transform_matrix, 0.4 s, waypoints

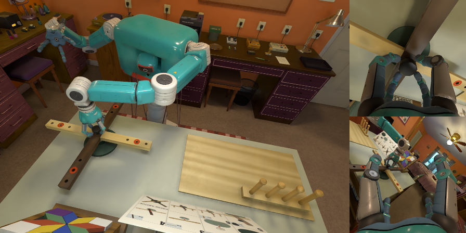R 373 -311 1114, 57 82 -7, 82 -57 -8, 126, tips 0 -73 123, 72 0 123, 0 72 123, -72 0 123. L 534 36 908, 0 1 -100, -100 -2 0, 44, tips 0 29 123, 29 0 123, 0 -29 123, -29 0 123. Base. Camera 802 525 1510, -63 -29 -72, -49 87 8
right matrix: 0.107 0.815 0.569 0.373 0.009 -0.573 0.819 -0.311 0.994 -0.082 -0.068 1.114; gripper: 0.126; thumb: 0.000 -0.073 0.123; index: 0.072 0.000 0.123; middle: 0.000 0.072 0.123; ring: -0.072 0.000 0.123
left matrix: 0.017 -1.000 -0.003 0.534 -1.000 -0.017 0.009 0.036 -0.009 0.003 -1.000 0.908; gripper: 0.044; thumb: 0.000 0.029 0.123; index: 0.029 0.000 0.123; middle: 0.000 -0.029 0.123; ring: -0.029 0.000 0.123
base: 0.000 0.000 0.000

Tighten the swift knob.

right matrix: 0.106 0.815 0.569 0.372 0.009 -0.573 0.819 -0.311 0.994 -0.082 -0.068 1.114
left matrix: 0.774 -0.634 -0.001 0.533 -0.634 -0.774 0.014 0.036 -0.009 -0.010 -1.000 0.908; index: 0.028 0.000 0.123; ring: -0.028 0.000 0.123
